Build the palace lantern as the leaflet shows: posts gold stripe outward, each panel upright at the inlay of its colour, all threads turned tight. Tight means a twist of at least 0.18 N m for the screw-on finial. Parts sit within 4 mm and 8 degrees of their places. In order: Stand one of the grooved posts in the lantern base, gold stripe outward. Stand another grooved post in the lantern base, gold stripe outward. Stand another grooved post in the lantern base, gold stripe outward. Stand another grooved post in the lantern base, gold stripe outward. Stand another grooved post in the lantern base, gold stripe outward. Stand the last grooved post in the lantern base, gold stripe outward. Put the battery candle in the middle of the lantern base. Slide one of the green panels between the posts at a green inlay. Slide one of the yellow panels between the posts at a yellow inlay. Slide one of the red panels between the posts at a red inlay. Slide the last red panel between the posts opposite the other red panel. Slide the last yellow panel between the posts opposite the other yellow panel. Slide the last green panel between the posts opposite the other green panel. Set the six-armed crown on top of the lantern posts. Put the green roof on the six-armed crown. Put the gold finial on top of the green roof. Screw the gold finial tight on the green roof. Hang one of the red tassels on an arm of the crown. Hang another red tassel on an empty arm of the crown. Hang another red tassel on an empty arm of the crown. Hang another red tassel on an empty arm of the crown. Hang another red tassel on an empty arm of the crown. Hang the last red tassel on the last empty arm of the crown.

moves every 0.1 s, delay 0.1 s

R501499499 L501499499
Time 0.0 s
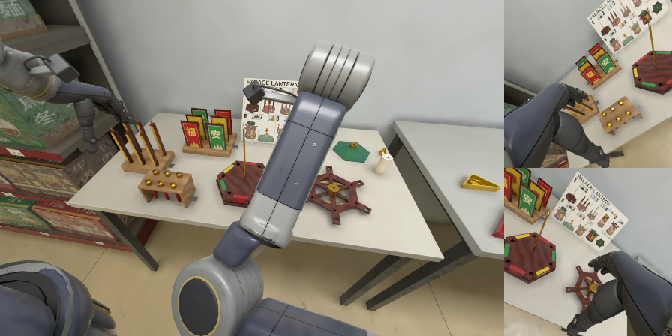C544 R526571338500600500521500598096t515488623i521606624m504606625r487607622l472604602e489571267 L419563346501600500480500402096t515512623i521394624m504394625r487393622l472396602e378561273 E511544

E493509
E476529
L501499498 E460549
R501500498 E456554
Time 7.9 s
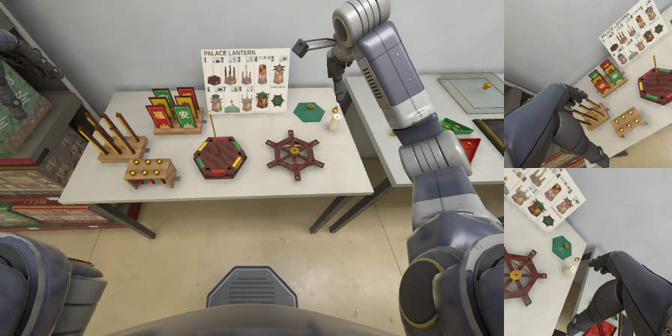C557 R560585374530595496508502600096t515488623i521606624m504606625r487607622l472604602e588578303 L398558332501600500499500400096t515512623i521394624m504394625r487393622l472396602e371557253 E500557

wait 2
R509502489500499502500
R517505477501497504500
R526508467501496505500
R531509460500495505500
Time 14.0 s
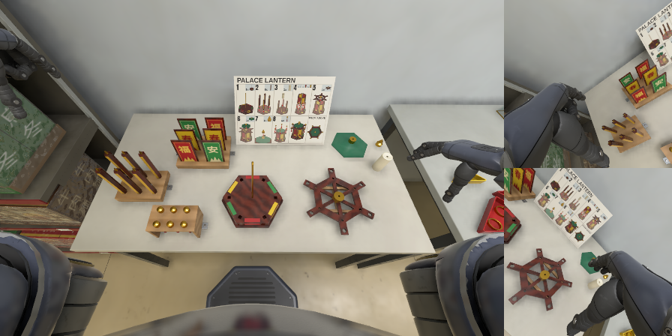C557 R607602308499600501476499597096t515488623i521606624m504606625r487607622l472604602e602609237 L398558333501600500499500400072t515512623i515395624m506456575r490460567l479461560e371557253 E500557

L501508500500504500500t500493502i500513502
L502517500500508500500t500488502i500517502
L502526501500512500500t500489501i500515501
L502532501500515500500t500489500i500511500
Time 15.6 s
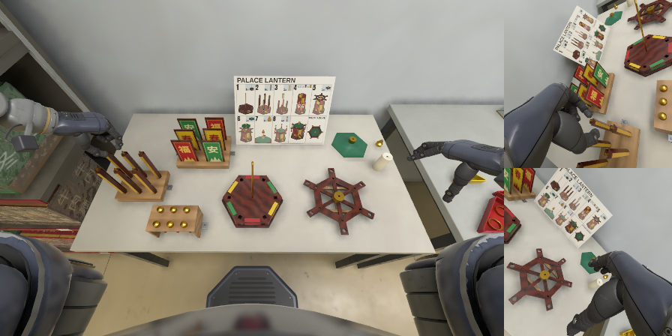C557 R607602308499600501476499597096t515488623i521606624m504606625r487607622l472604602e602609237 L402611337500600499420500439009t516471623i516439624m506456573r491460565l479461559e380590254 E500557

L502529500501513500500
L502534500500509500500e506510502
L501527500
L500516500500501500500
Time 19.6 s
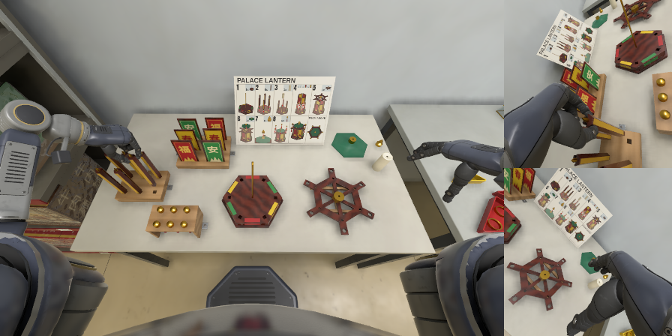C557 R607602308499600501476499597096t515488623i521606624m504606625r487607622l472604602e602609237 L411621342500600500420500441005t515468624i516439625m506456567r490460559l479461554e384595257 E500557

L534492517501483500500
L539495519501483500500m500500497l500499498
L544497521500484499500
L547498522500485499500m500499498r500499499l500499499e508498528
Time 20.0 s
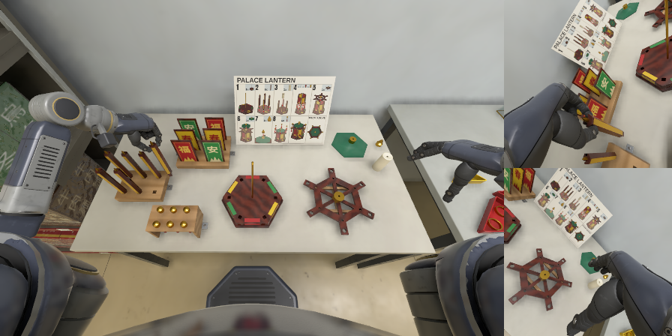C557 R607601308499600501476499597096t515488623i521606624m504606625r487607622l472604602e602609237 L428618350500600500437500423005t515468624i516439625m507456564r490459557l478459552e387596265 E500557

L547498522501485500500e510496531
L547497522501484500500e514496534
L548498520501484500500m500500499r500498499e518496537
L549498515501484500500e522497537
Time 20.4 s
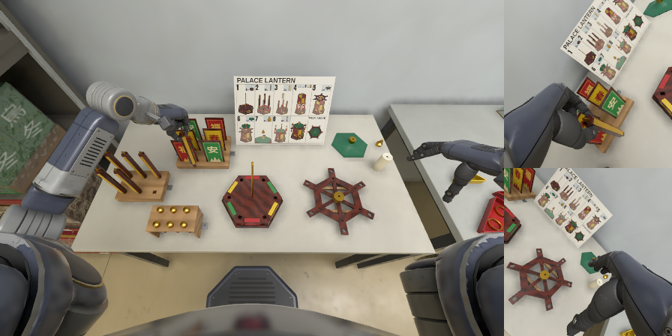C557 R607602308499600501476499597096t515488623i521606624m504606625r487607622l472604602e602609237 L450618360500600500457500410006t515468624i516439625m507455563r490458556l478459551e393594280 E500557

L550498508501484499500e525497535
L551497499500483499500
L551497491500483500500
L549498483501483500500
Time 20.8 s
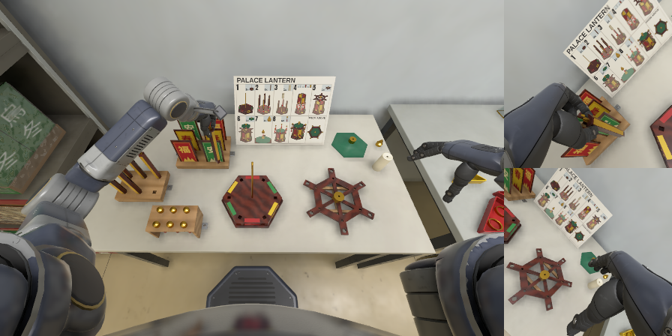C557 R607602308499600501476499597096t515488623i521606624m504606625r487607622l472604602e602609237 L472617360500600500480500402006t515468624i516439625m507455562r490457556l478458551e405594294 E500557

L547498477501484499500e535499525
L545498473500485499500e537498523
L543498471500485500500e542498522
L543499470500485500500e547499519
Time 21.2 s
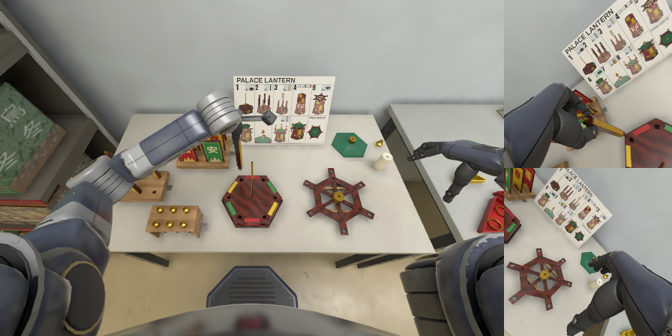C557 R607602308499600501476499597096t515488623i521606624m504606625r487607622l472604602e602609237 L493616349500600500504500400006t515468624i516439625m507455562r490457556l478458551e422593304 E500557

L542499470500485500500e551498516
L539500472500484500500e552497512
L537502474500483499500e550495508
L534505477499484499500e541481512
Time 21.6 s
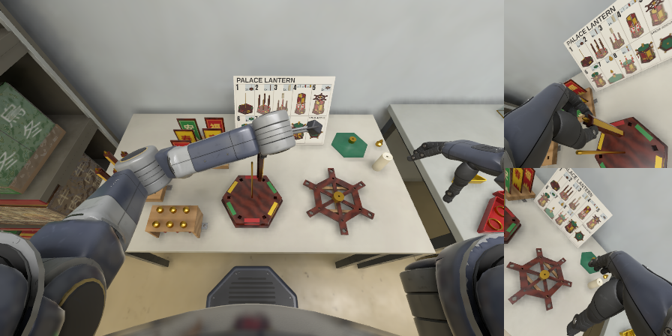C557 R607602308499600501476499597096t515488623i521606624m504606625r487607622l472604602e601609237 L510617337500600501528501404006t515468624i516439625m507455562r490457556l478458551e444592309 E500557

L529511479499486500500e534470514
L522520483500487500500e528484505
L516527487500489499500e523504495
L508525492
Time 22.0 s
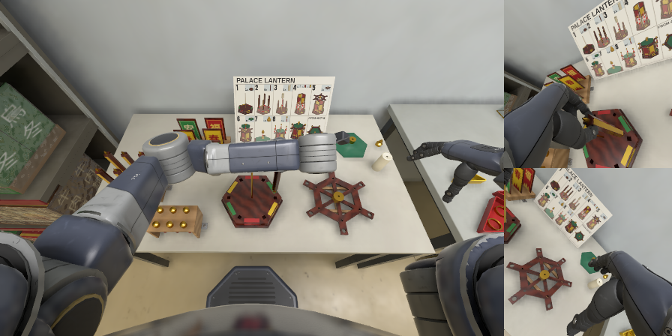C557 R607602308499600501476499597096t515488623i521606624m504606625r487607622l472604602e601609237 L521626329500600500547500412006t515468624i516439625m507455562r490457556l478458551e457586311 E500557

L502516497500499500500
L499507499500500500500
hold
hold
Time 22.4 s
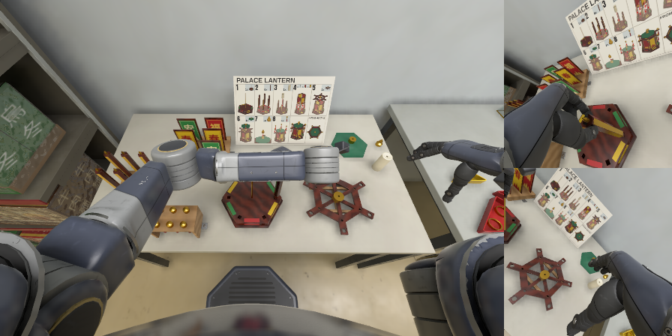C557 R607602308499600501475499597096t515488623i521606624m504606625r487607622l472604602e601609237 L522630329500600500548500412006t515468624i516439625m507455562r490457556l478458551e458589310 E500557

hold
L497501499500499500500
L496502498
L496501498500499500500
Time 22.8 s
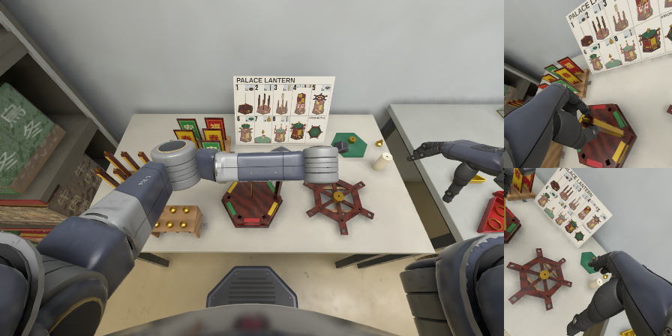C557 R607602308499600501476499597096t515488623i521606624m504606625r487607622l472604602e601609237 L521631329500600500549500413006t515468624i516439625m507455562r490457556l478458551e457589310 E500557

L498500499
L499501499
L499502499
L499503499
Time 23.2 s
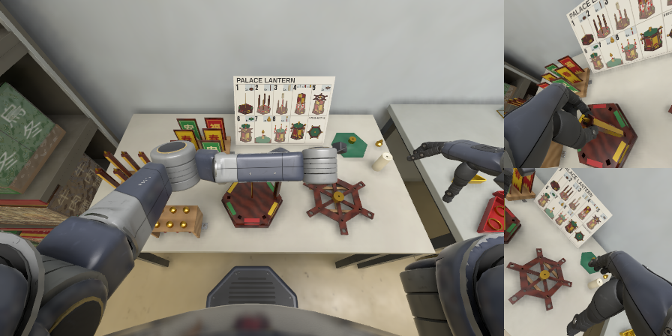C557 R607602308499600501476499597096t515488623i521606624m504606625r487607622l472604602e601609237 L521631329500600500549500413006t515468624i516439625m507455562r490457556l478458551e457589310 E500557

L499504499
hold
hold
hold
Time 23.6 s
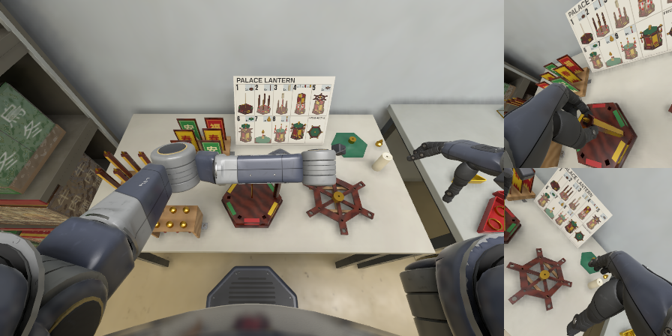C557 R607602308499600501476499597096t515488623i521606624m504606625r487607622l472604602e601609237 L521633329500600500549500413006t515468624i516439625m507455562r490457556l478458551e457590309 E500557

L500506498501500500500
L501512497
L500512498501500501500
L499508499
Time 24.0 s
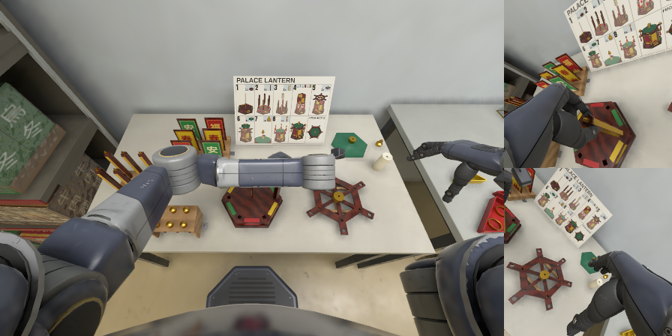C557 R607602308499600501476499597096t515488623i521606624m504606625r487607622l472604602e601609237 L521637329499600501549502413006t515468624i516439625m507455562r490457556l478458551e458592308 E500557

L499504499
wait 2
Lt501491498i501509498
Lt500501500i500501500
Lt500502500i500499500
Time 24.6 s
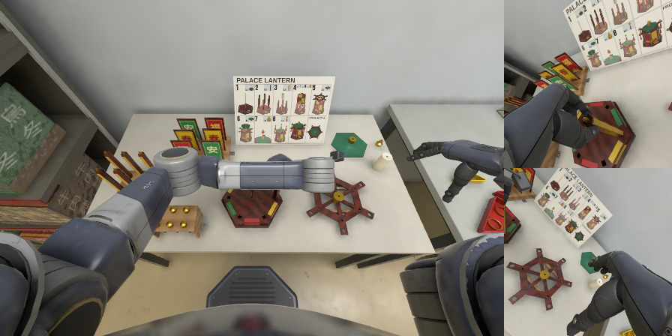C557 R607602308499600501476499597096t515488623i521606624m504606625r487607622l472604602e601609237 L521638329499600501549502413007t515469624i516438626m507455562r490457556l478458551e458592308 E500557

Lt500503500i500498500
Lt500503500i500496500
Lt500507500i500492500m500500502r500501502l500501501
Lt500506500m500503504r500504503l500501504
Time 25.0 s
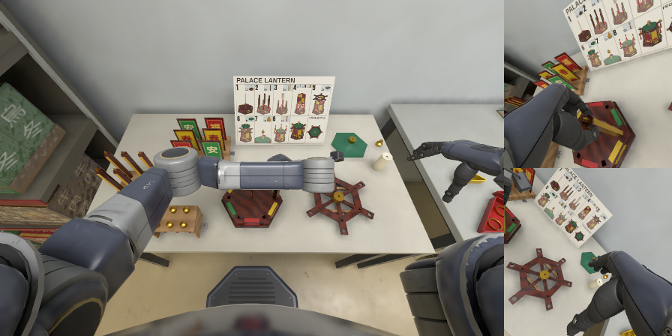C557 R607602308499600501476499597096t515488623i521606624m504606625r487607622l472604602e601609237 L521638329499600501549502413014t515473624i516434626m507455563r490457556l478459551e458592308 E500557

Lm500502508r500501505l500501503
Lm500502508r500501504l501501505
Lm500500506r499499505l501501504
L499493499m500499504r500501505l501501504
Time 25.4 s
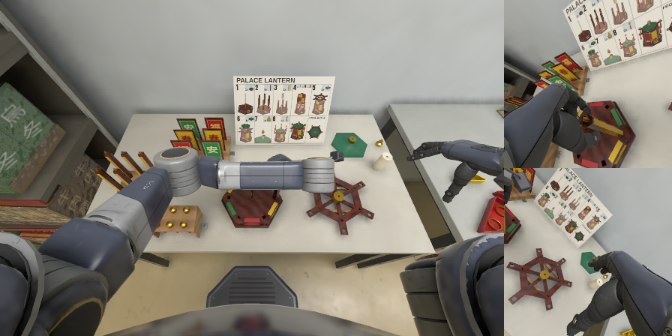C557 R607602308499600501476499597096t515488623i521606624m504606625r487607622l472604602e601609237 L521638329499600501549502413019t515477624i516429626m507458572r490459562l478460557e458592308 E500557

L499481499r500501504e501490506
L499469499r500500502e501483509
L497460500500502500500r500500501l500500501e500468515
L492455502500503500500e493453520
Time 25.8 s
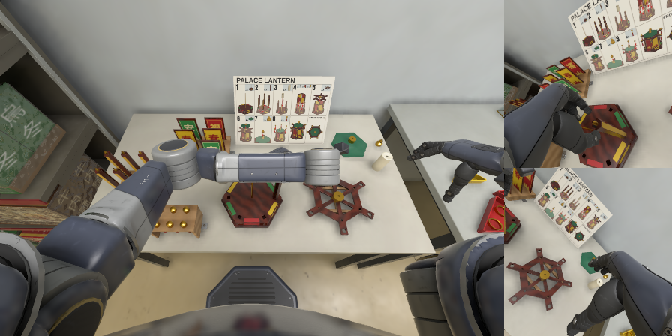C557 R607602308499600501476499597096t515488623i521606624m504606625r487607622l472604602e601609237 L521626329499600502548502412019t515477624i516429626m507456574r490460565l479461559e458584312 E500557

L484454506500504500500e483451519
L474460512499506500500e470457514
L463472518499508500500e455458509
L455484522500508500500e446457503
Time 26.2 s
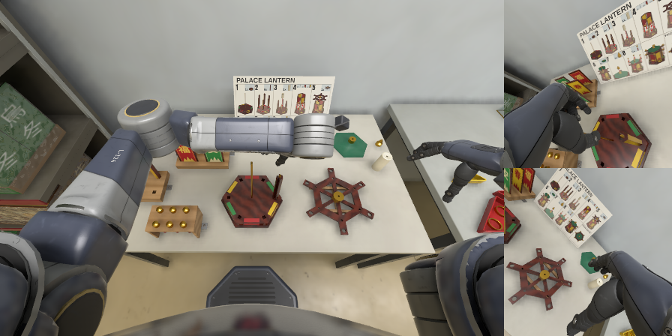C557 R607602308499600501476499597096t515488623i521606624m504606625r487607622l472604602e601609237 L511609334499600501540502408019t515477624i516429626m507456574r490460566l479461560e444564319 E500557

Re500499500 L452496523499506500500e444467496
L452502523499505500500e445485490
L452504523500505500500e447496485
L452504523500505500500e449499481
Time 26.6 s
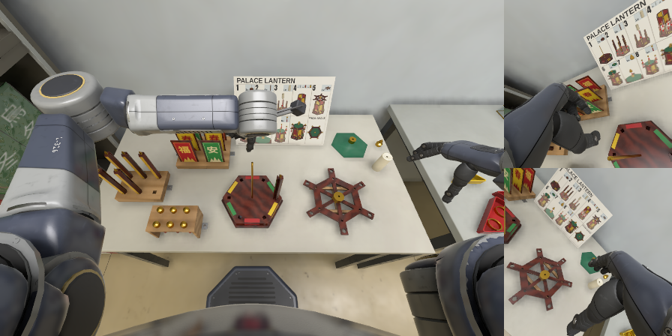C557 R607602308499600501476499597096t515488623i521606624m504606625r487607622l472604602e602609237 L490609345499600501532501405019t515477624i516429626m507456574r490460566l479461560e421555315 E500557

L451504522500505500500e452507477
L450504519500506500500
L448505515500506500500
L447505511501505500500e458502466
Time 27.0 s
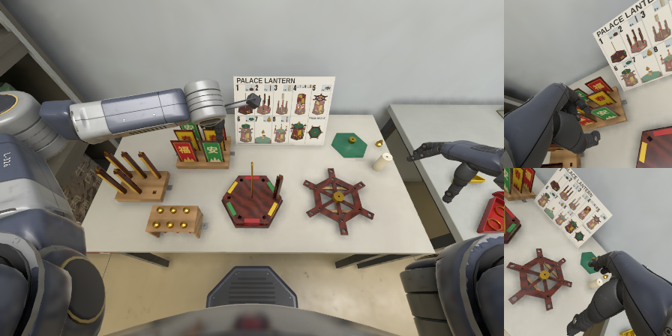C557 R607602308499600501476499597096t515488623i521606624m504606625r487607622l472604602e601609237 L468611355499600500523500403019t515477624i516429626m507456574r490460566l479461560e400558303 E500557

L447505507501505500500e461500463
L447504503500505500500e464501460
L447504499500505500500e467502457
L447505496500505500500e472503456
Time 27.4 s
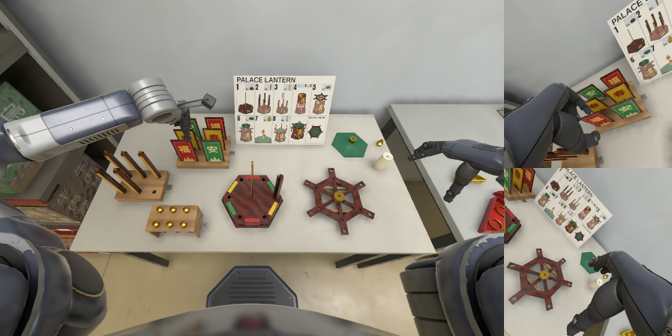C557 R607601308499600501476499597096t515488623i521606624m504606625r487607622l472604602e602609237 L445613357500600501516501401019t515477624i516429626m507456574r490460566l479461560e383557286 E500557

L446505495500505500500e476502455
L447505495500505500500e480501456
L447507495500506500500e485503459
L448511496500506500500e489505463
